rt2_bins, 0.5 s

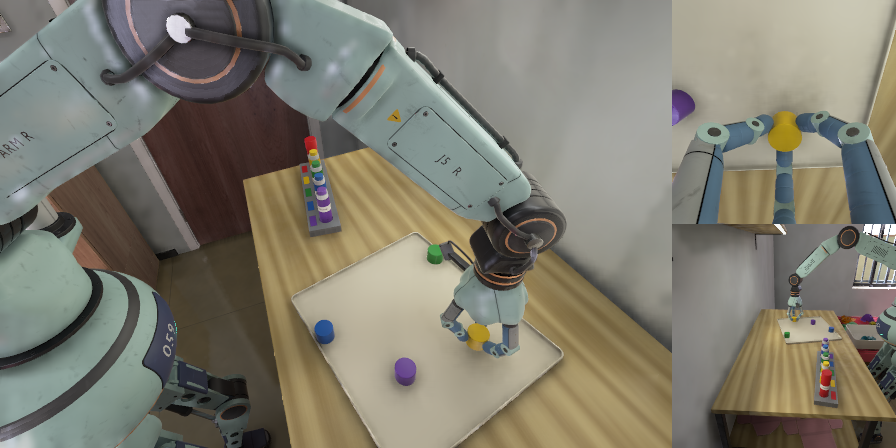R 578 -176 46, 0 0 -100, 94 -35 0, 27, tips 0 -20 146, 19 11 146, -19 11 146. Base. Camera 328 -394 551, 16 74 -66, 95 -30 -11

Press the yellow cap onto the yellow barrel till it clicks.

0 113 215 149 128 127 128 233 128 128 128 127 128 128 128 127 128 128 128 128
